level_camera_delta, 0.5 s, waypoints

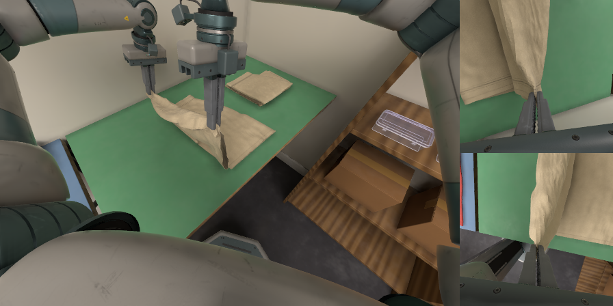R -40 273 285, -8 97 -22, 71 21 67, 4. L -331 384 590, -27 96 -4, -71 -23 -67, 5. Base. Head 14 54. Camera 520, 0 82 58, 100 0 0

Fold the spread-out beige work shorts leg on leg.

R468491472502500499496 L476491477502499495497 B500500500
